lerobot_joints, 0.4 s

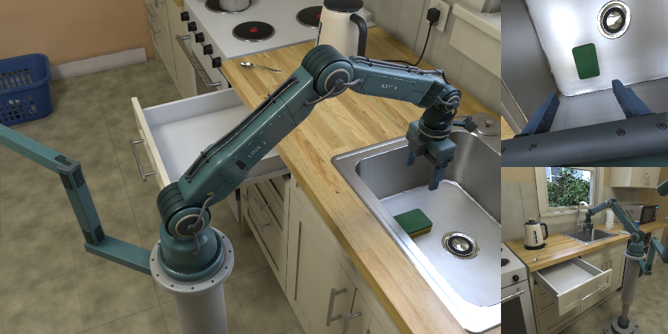R joints 45 47 73 0 60 0, 409 -404 941, 0 0 -100, -71 -71 0, 81. Camera -512 -380 1731, 67 31 -67, 40 -92 -3
{"j1.pos": 44.7, "j2.pos": 46.9, "j3.pos": 72.8, "j4.pos": -0.2, "j5.pos": 60.0, "j6.pos": 0.5, "grip.pos": 74}

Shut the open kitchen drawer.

{"j1.pos": 38.1, "j2.pos": 34.1, "j3.pos": 90.9, "j4.pos": 0.0, "j5.pos": 54.7, "j6.pos": 6.9, "grip.pos": 38}
